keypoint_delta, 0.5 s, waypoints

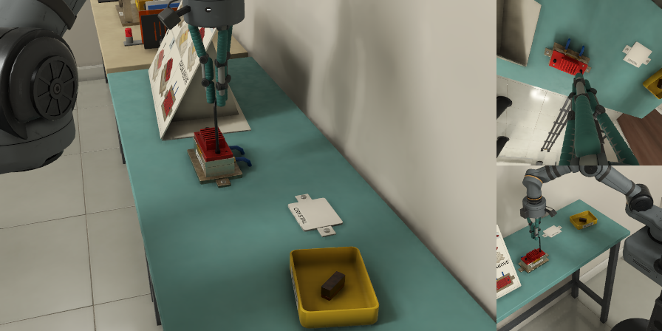R -62 398 966, 0 100 3, 99 1 -12, 10. Base. Camera 550, -1 49 87, 100 2 0

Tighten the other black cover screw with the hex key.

R500494501508500498489500501 B500500500
